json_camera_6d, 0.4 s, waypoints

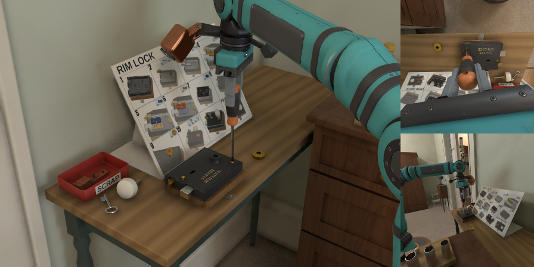R 75 -82 1149, -1 87 49, -41 45 -79, 31. Base. Camera 725, 1 -87 -50
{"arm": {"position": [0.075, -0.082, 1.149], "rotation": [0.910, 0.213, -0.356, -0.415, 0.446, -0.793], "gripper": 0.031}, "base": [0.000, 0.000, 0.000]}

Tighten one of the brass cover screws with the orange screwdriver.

{"arm": {"position": [0.080, -0.080, 1.153], "rotation": [0.093, 0.494, -0.865, -0.996, 0.041, -0.083], "gripper": 0.000}, "base": [0.000, 0.000, 0.000]}
